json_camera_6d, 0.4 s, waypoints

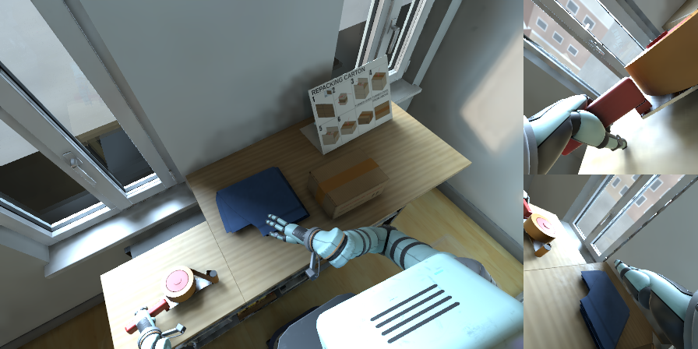R 83 196 804, -8 44 90, -74 -63 24, 25, tips 46 87 62, 23 121 81, 4 128 85. L -372 465 880, -21 34 92, 70 70 -11, 0, tips 12 -21 107, 16 -30 72, 3 -27 69. Base. Camera 983, -7 -55 -83
{"right": {"position": [0.083, 0.196, 0.804], "rotation": [-0.672, 0.641, -0.370, -0.737, -0.631, 0.244], "gripper": 0.025, "thumb": [0.046, 0.087, 0.062], "index": [0.023, 0.121, 0.081], "middle": [0.004, 0.128, 0.085]}, "left": {"position": [-0.372, 0.465, 0.880], "rotation": [0.681, -0.622, 0.386, 0.703, 0.703, -0.105], "gripper": 0.000, "thumb": [0.012, -0.021, 0.107], "index": [0.016, -0.030, 0.072], "middle": [0.003, -0.027, 0.069]}, "base": [0.000, 0.000, 0.000]}

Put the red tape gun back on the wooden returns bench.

{"right": {"position": [0.082, 0.196, 0.803], "rotation": [-0.664, 0.647, -0.374, -0.743, -0.627, 0.234], "gripper": 0.024, "thumb": [0.046, 0.087, 0.062], "index": [0.023, 0.121, 0.081], "middle": [0.003, 0.128, 0.085]}, "left": {"position": [-0.366, 0.476, 0.879], "rotation": [0.718, -0.603, 0.348, 0.694, 0.658, -0.292], "gripper": 0.047, "thumb": [0.012, 0.009, 0.104], "index": [0.019, -0.066, 0.103], "middle": [0.004, -0.057, 0.100]}, "base": [0.000, 0.001, 0.000]}
